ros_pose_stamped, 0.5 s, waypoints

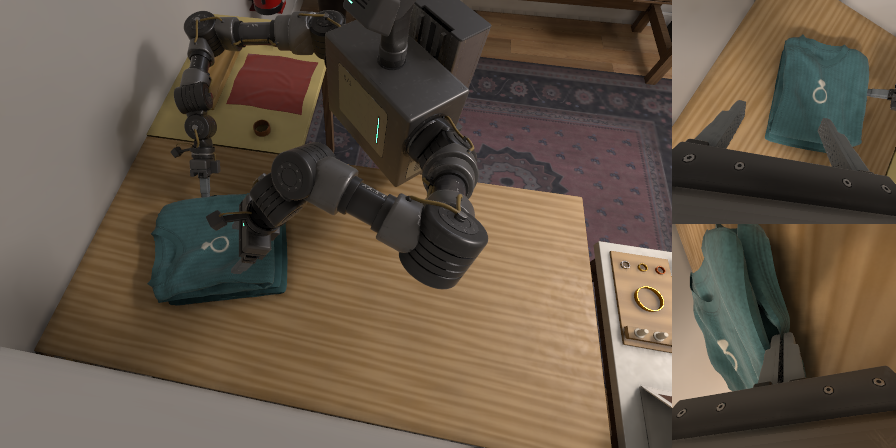R 594 -142 43, 43 58 -70, -32 -63 -71, 2. L 574 197 300, 49 -24 -84, -44 -90 1, 90. Base. Camera 553 583 1016, -22 -40 -89, -85 53 -3
right_pose: {position: {x: 0.5937, y: -0.1423, z: 0.0431}, orientation: {x: -0.890, y: 0.237, z: -0.144, w: 0.362}}
right_gripper: {position: 0.0025}
left_pose: {position: {x: 0.5736, y: 0.1965, z: 0.3003}, orientation: {x: 0.935, y: -0.215, z: 0.275, w: 0.067}}
left_gripper: {position: 0.0896}
base: {forward: 0.0000, left: 0.0000, turn_left: 0.000}

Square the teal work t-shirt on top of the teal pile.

right_pose: {position: {x: 0.5982, y: -0.1356, z: 0.0525}, orientation: {x: -0.847, y: 0.225, z: -0.153, w: 0.457}}
right_gripper: {position: 0.0000}
left_pose: {position: {x: 0.5735, y: 0.1966, z: 0.3001}, orientation: {x: 0.937, y: -0.214, z: 0.268, w: 0.067}}
base: {forward: 0.0002, left: 0.0000, turn_left: -0.001}
